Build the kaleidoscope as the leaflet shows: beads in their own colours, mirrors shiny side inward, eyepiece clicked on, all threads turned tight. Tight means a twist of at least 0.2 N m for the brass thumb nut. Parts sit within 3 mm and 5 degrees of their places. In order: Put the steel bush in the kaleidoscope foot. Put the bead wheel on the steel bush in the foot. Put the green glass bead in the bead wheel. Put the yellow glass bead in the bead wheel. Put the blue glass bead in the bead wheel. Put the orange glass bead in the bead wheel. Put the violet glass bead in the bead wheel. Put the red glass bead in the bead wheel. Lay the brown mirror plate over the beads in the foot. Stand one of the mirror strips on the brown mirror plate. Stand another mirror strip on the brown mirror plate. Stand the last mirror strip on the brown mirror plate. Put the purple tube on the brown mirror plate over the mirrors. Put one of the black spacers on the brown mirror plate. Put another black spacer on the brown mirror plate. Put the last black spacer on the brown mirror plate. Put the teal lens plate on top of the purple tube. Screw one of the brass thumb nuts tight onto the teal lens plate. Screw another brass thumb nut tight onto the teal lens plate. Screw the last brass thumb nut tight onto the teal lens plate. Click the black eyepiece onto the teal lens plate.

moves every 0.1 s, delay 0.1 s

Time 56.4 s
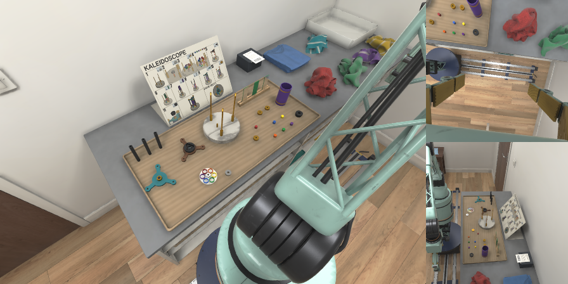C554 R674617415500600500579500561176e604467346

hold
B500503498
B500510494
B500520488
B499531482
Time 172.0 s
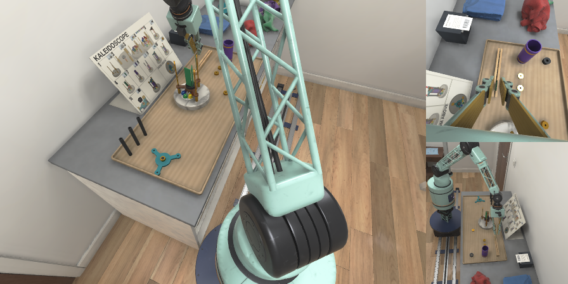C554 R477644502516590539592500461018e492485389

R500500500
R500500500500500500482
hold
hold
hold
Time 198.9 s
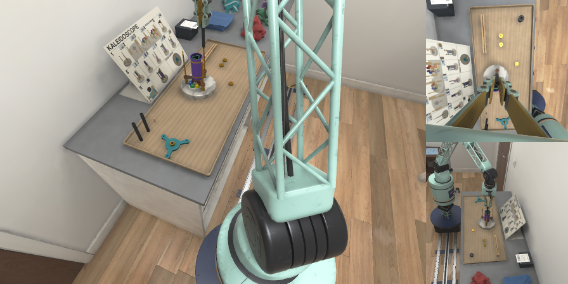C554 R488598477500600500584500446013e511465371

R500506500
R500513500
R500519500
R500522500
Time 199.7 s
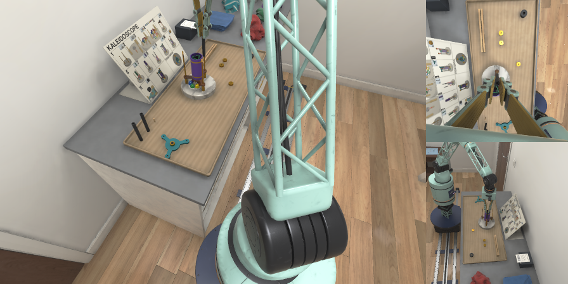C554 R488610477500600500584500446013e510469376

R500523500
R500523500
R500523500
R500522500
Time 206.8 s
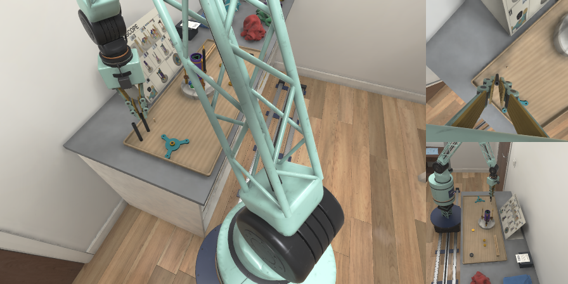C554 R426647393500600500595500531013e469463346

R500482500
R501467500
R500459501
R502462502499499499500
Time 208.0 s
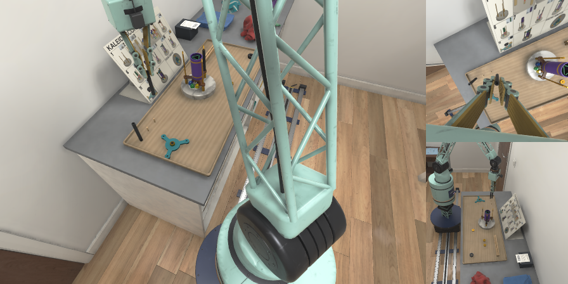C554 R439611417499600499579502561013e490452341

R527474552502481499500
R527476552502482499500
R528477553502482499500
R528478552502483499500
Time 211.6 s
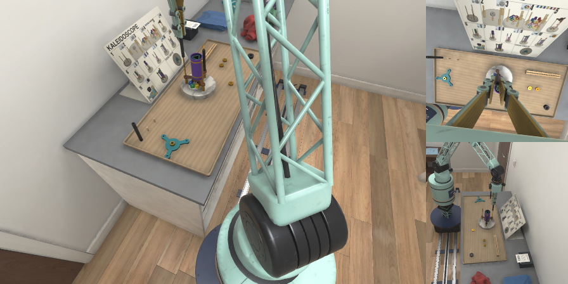C554 R464604465500600499539501592013e500464367

R500523500
R500523500
R500524500
R500523500
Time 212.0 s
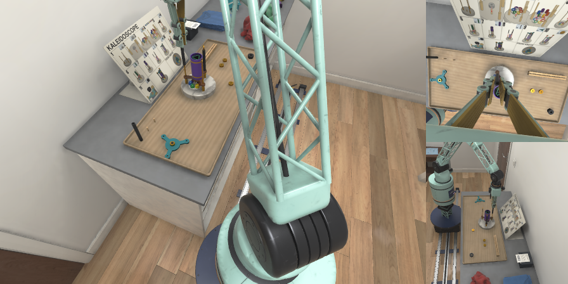C554 R464614465500600499539501592013e499467371

R500522500
R500523499
R500523500
R500518500
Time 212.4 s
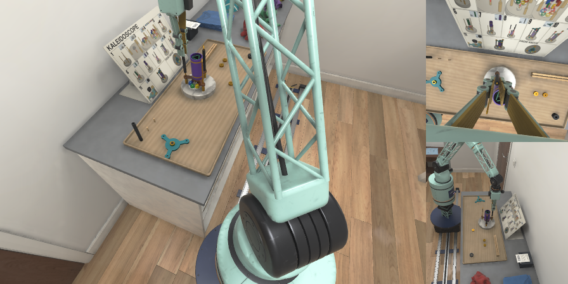C554 R464625465500600499539501592013e497471375

R500512500
R500507500
hold
R500501500
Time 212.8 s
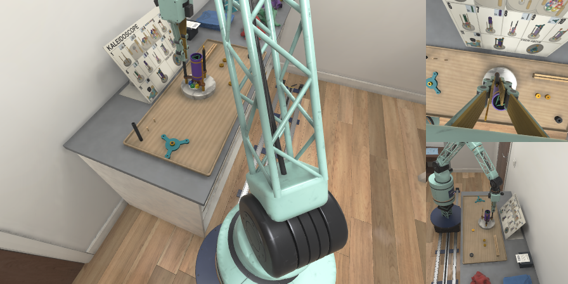C554 R464629465500600499539501592013e496473377

hold
hold
R500500500
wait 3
R500500500500500500510
R500500500500500500509
hold
hold
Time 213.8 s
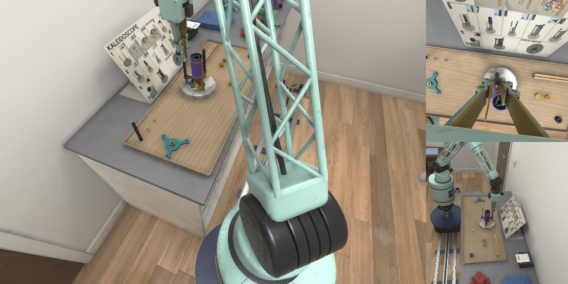C554 R464629465500600499539501592023e496473377

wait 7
R500500499
hold
hold
hold
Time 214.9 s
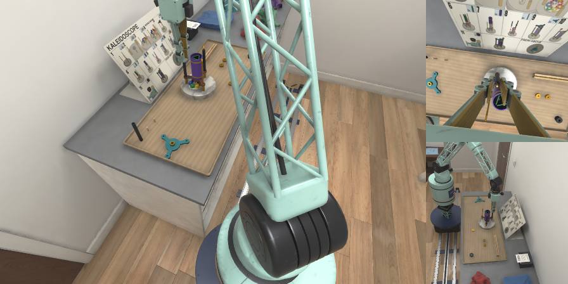C554 R464629465500600499539501592022e496473377

R500493500
R500485500
R501473500
R500466499
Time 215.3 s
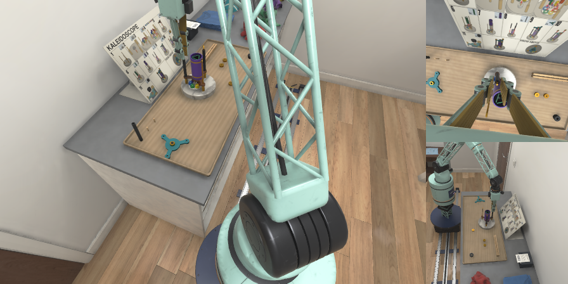C554 R464625465500600500539501592022e497472376

R498468496500499500500
R495479491499496500506
R488491478499491500500
R481498464500487500500
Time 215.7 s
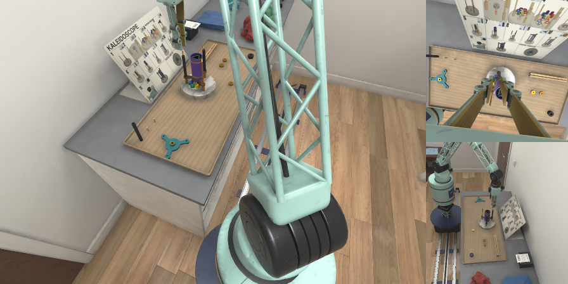C554 R463613462499600500535501594028e499466369

R476503453500483500500
R474506449499481500500
R473509448499482500500
R473511448499482500500
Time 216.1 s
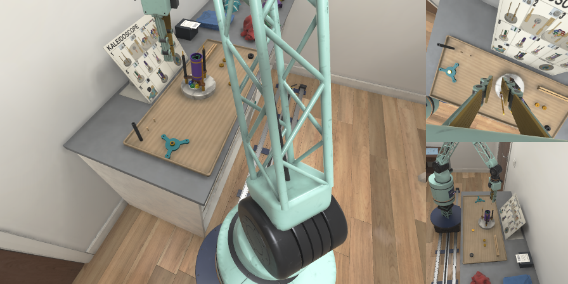C554 R453615442500600500510500600028e495460358

R474512448499482500500
R474513448498483500500
R474514448498483500500
R473515449498483501500
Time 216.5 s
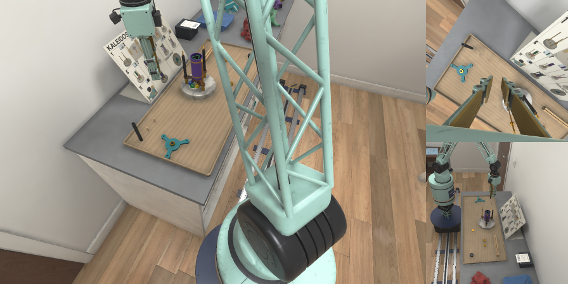C554 R441621419501600501483499599028e489456347

R474516449498485501500
R474517449498486501500
R474518450498487501500
R475520452498490501500
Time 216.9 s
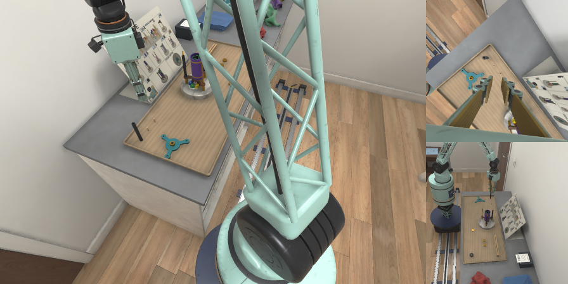C554 R430628397501600501461499592028e481454338

R479521459498494501500
R484520468498497501500
R491518482
R496515493
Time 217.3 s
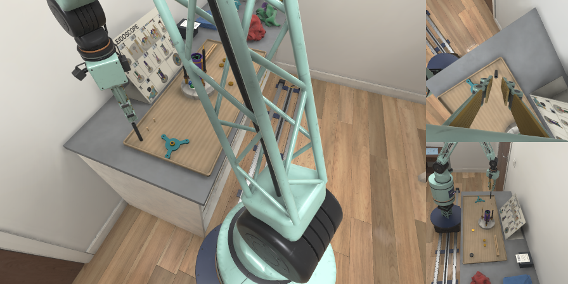C554 R422636381501600502453499588028e472455333

R499509499
R499504500
hold
hold
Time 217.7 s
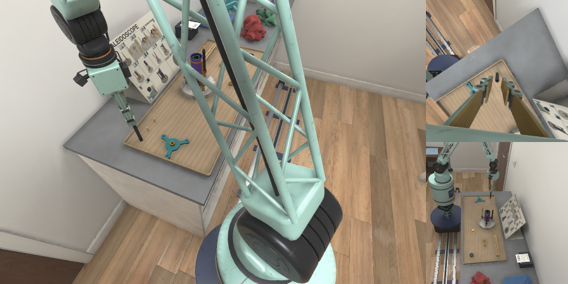C554 R421640380501600500454500589028e470457335

hold
R501507500
R501514501
R500517501
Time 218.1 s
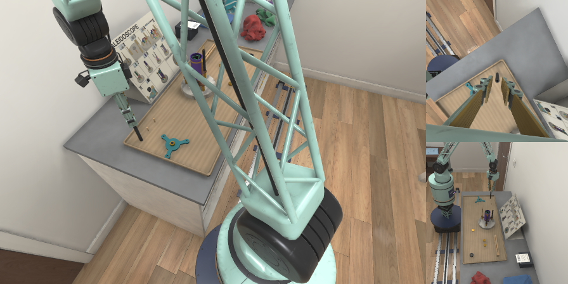C554 R421642380500600500454500589028e469458336

R500514500
R500509500
R500505500
hold
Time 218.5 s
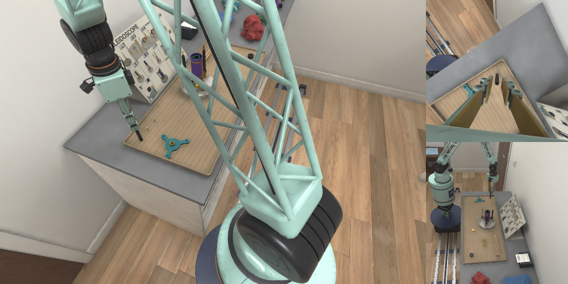C554 R421647381500600500454501589028e466461339

hold
hold
R500500500500500500480
hold
hold
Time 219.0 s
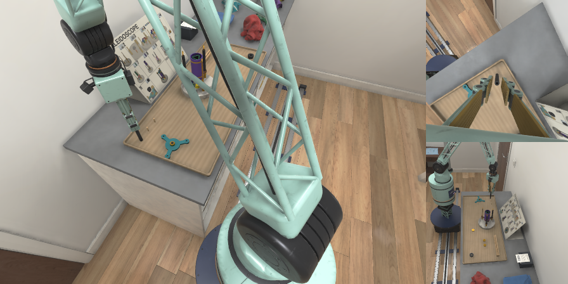C554 R421647381500600500454500589028e466461339

hold
hold
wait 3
R500492500
R500482500
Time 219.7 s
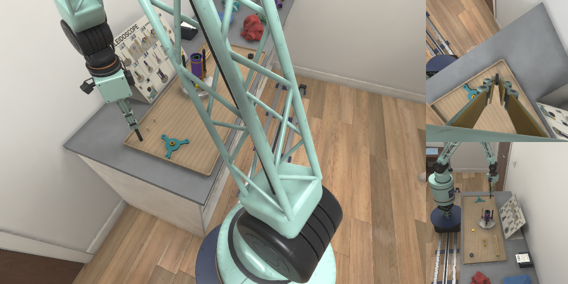C554 R421647381500600500454500589013e466461339

R501468500
R501460500
R503461502500499500500
R506470507500497500500
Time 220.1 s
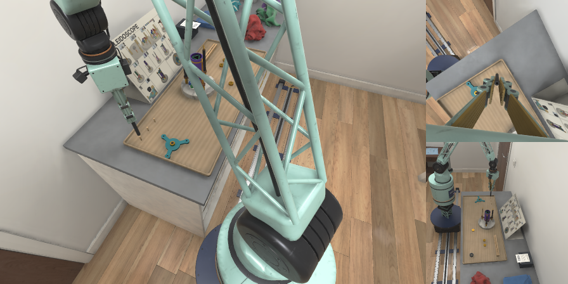C554 R422635381500600500454499589013e473455332

R516473518499492499500
R526472528499487499500
R533471537499484500500
R537473541500483499500
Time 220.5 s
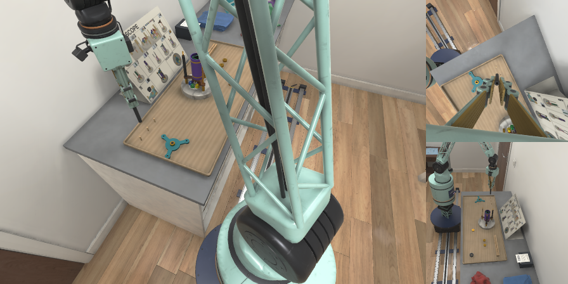C554 R428621388499600500444500583013e483450329

R539473542501483498500
R539475542502483498500
R539476543502483498500
R539477543501483498500
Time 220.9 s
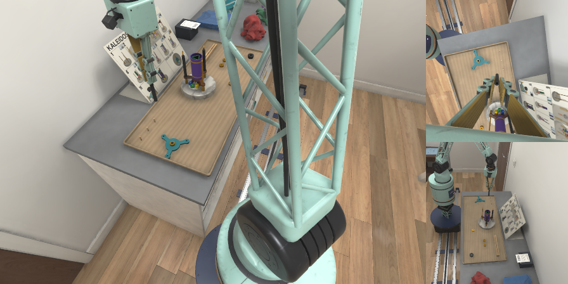C554 R444609405498600499424499565013e496447332

R540478543501483498500
R541479544502484498500
R541480544502485498500
R541481544502485498500
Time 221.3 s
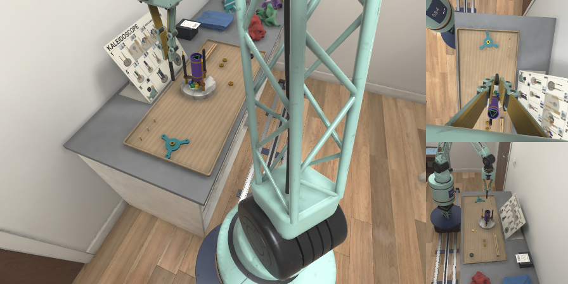C554 R462599424498600499410499544013e504447337

R540483545501486498500
R539486544501489498500
R535493538502493498500
R527500529502497498500
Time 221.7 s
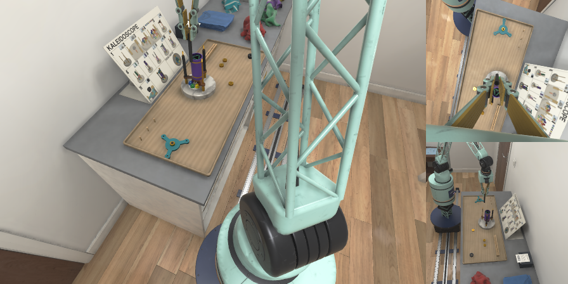C554 R479591443498600498403499525013e511450345

R515507517
R505512507
R501510500
R500506500
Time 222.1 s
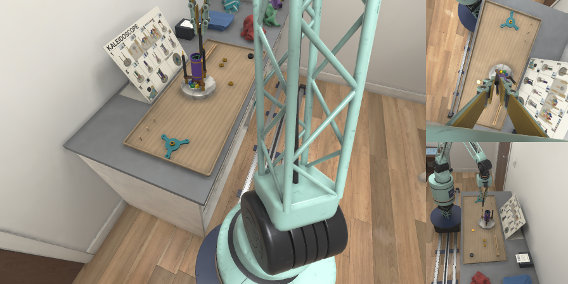C554 R486593451499600499403499523013e513452351

hold
hold
hold
R500503500
R500505501
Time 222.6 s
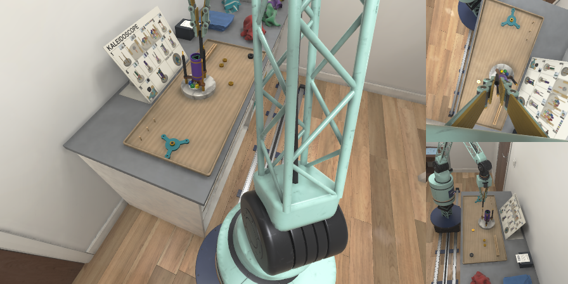C554 R486595451500600500403500522013e513452351

R500506501
R500506500
R500505500
hold
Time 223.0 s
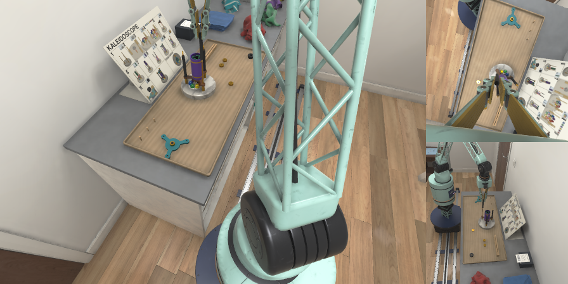C554 R486597451500600500403500522013e513453352

hold
R500500500
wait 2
R500506500
R500513500
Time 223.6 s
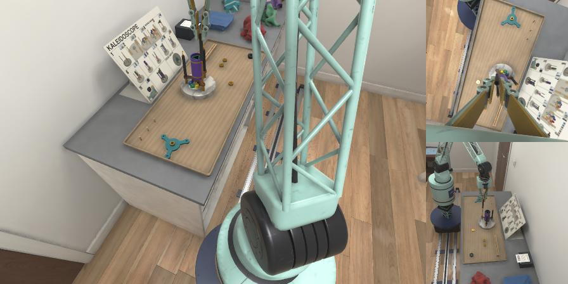C554 R486598451500600500403500522013e513453353

R500520500
R500521500
R500523500
R500523500
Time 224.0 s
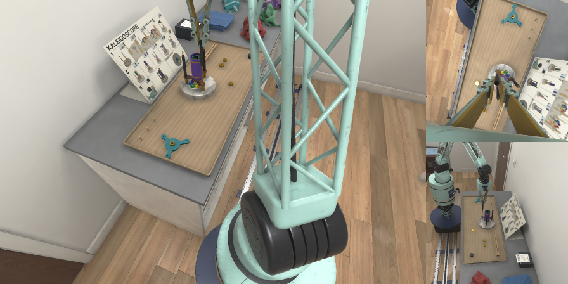C554 R486605451500600500403500522013e512455356

R500523500
R500523500
R500524500
R500523500
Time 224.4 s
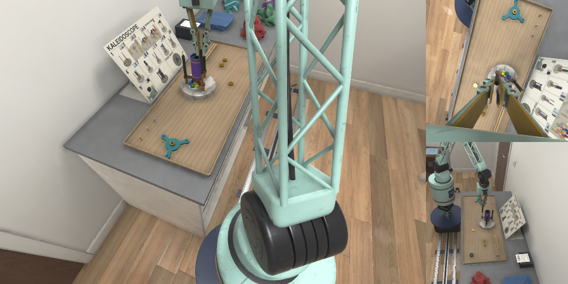C554 R486616451500600500403500522013e510458361

R500522500
R500522500
R500518500
R500512499
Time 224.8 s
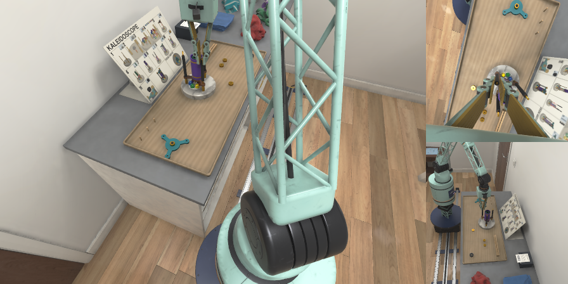C554 R486626451500600500403500522013e509462366

R500507500
R500504500
R500501500500500499504
hold
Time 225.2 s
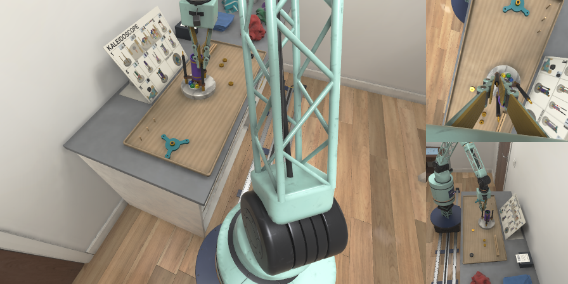C554 R486629451500600500403500522013e508463368

hold
hold
hold
hold
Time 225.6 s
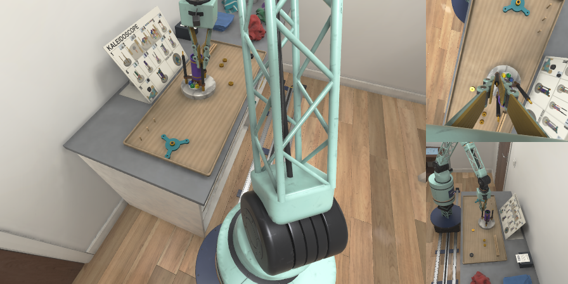C554 R486629451501600500403500522013e508463368

R500501500500500500510
R500501500500500500509
hold
hold
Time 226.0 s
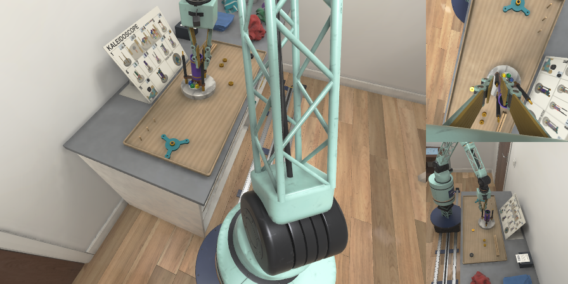C554 R486630451500600500403500522023e508463368

hold
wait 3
R500492500
R500482500
R500470499
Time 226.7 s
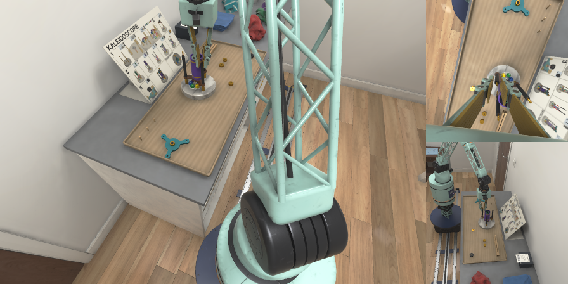C554 R486627451501600500403501522022e508463367

R500465499
R498473494
R495487487499500500514
R489503473
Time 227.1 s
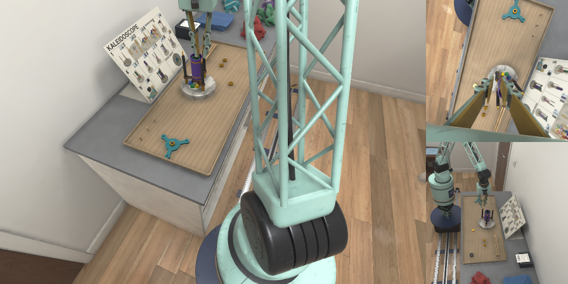C554 R486615449500600501403500522022e510458360

R484513459
R480521451
R479525447
R479527446
